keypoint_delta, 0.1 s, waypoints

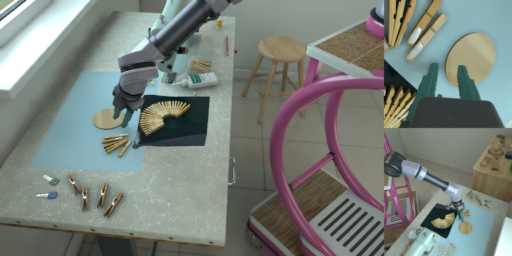R -215 659 788, -34 90 26, -70 -43 57, 26. Camera 687, 0 66 75, 100 0 0

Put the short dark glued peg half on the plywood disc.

R495477506490499478509513475
